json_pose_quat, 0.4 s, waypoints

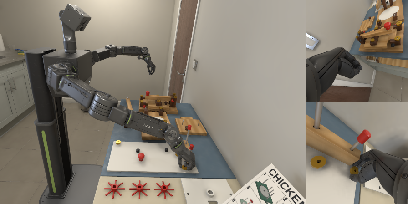R 684 -418 884, 0 0 -100, 97 -24 0, 21, tips 13 21 105, 20 54 105, 6 54 106, -8 34 55, -18 33 50. L 541 500 1070, 0 -1 -100, -76 65 0, 0, tips 7 -37 102, 17 -39 104, 2 -44 106, -11 -42 102, -23 -44 92. Base. Camera 442 -1014 1469, 9 91 -41, 99 -6 10
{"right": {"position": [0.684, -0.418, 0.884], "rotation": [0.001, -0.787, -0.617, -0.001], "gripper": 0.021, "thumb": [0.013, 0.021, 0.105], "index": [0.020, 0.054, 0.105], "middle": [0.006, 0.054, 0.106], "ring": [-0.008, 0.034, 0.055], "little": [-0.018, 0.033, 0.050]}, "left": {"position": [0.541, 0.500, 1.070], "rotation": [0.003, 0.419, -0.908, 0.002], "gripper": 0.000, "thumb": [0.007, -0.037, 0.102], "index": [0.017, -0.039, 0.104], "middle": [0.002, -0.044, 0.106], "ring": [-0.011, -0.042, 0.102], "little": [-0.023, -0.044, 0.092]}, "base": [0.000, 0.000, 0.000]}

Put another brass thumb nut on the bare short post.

{"right": {"position": [0.684, -0.418, 0.883], "gripper": 0.005, "thumb": [0.013, 0.033, 0.102], "index": [0.019, 0.050, 0.105], "middle": [0.005, 0.048, 0.103], "ring": [-0.008, 0.034, 0.053], "little": [-0.018, 0.033, 0.048]}, "left": {"position": [0.541, 0.501, 1.070], "thumb": [0.007, -0.035, 0.102], "index": [0.017, -0.040, 0.105], "middle": [0.002, -0.041, 0.104], "ring": [-0.010, -0.042, 0.102]}}
